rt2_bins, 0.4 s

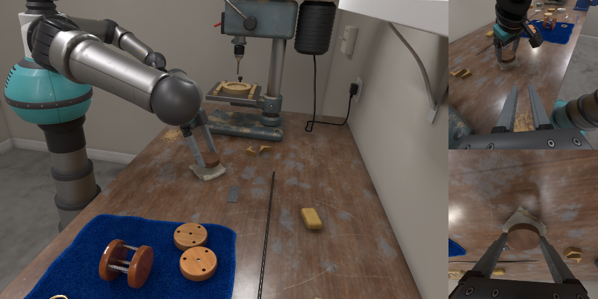R 329 -264 45, 24 -35 -91, 83 56 0, 69. L 304 -61 102, -15 -77 -62, -98 18 1, 22. Camera -61 -915 466, 50 73 -46, 84 -55 4

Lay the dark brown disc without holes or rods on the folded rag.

0 129 128 127 128 128 128 50 128 128 128 128 128 128 184
